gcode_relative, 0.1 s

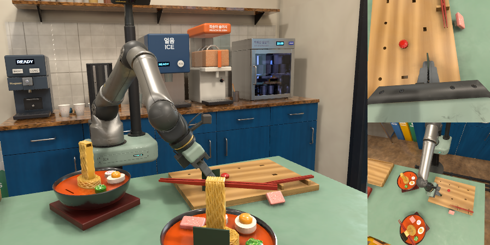R 671 223 917, 3 57 -82, 100 -4 1, 2. Base. Camera 1393 -101 1224, -93 32 -19, 33 94 -3

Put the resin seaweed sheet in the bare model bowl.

G91 G1 X0.2 Y-0.5 Z12.3 A0.0 B0.0 C0.0 S0.4
